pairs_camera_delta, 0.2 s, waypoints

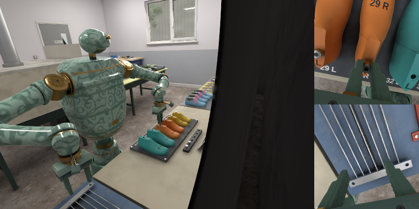R -286 298 608, 6 93 36, -65 31 -69, 60. L 21 117 1118, 6 93 37, -52 34 -78, 13. Base. Camera 625, -6 -93 -37

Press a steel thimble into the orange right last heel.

R: position x=+0 y=+0 z=+0 rotation rx=-0.4 ry=+0.1 rz=-0.2 | L: position x=+1 y=+22 z=+9 rotation rx=+0.0 ry=-0.2 rz=-0.2 grip=-13 | base forward=+0 left=+0 turn_left=+0.0
